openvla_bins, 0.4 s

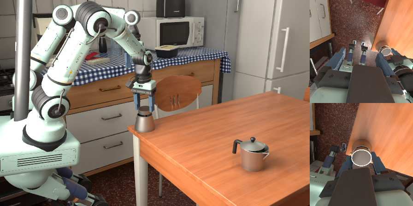R -44 19 1273, 3 91 40, 90 15 -41, 59. L -98 -167 1375, 0 94 33, 56 27 -78, 94. Camera 1291, 0 -94 -33

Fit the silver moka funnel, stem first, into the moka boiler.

128 132 129 128 128 128 132 128 128 128 128 128 128 255
